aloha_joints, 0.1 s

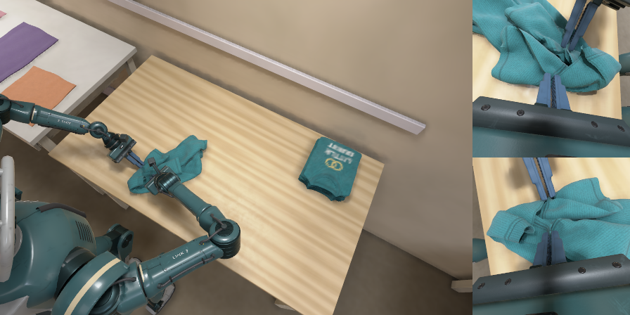R joints 78 34 -108 108 -104 29 -6, 409 17 828, 11 65 -76, 99 -15 1, 4. L joints 89 48 -123 102 -44 28 -75, 429 102 830, 1 -71 -70, -100 -2 0, 5. Torso joints 378. Base. Camera 192 -465 1844, 41 21 -89, 51 -86 3
[1.558, 0.839, -2.141, 1.776, -0.766, 0.495, -1.306, 0.04, 1.369, 0.598, -1.886, 1.879, -1.812, 0.509, -0.109, 0.03, 0.378, 0.000, 0.000, 0.000]

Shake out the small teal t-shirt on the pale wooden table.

[1.558, 0.839, -2.141, 1.776, -0.766, 0.495, -1.306, 0.05, 1.369, 0.598, -1.886, 1.878, -1.811, 0.509, -0.109, 0.01, 0.378, 0.000, 0.000, 0.000]
